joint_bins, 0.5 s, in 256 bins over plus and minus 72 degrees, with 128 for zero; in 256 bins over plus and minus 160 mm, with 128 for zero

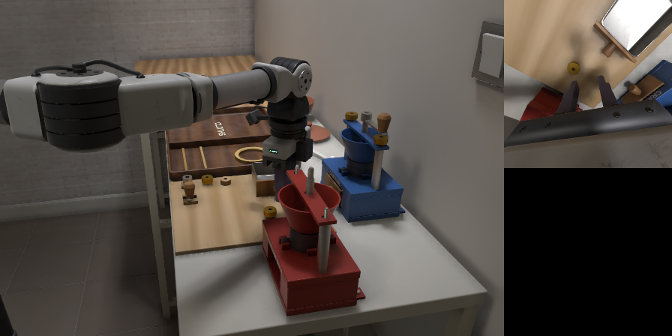R joints 27 93 -95 79 -87 85 -101, 827 132 911, 1 0 -100, 44 90 0, 36. Torso joints 665. Camera 810 -624 1328, -6 90 -44, 100 6 -1

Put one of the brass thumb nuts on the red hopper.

135 128 127 141 126 126 125 83 128
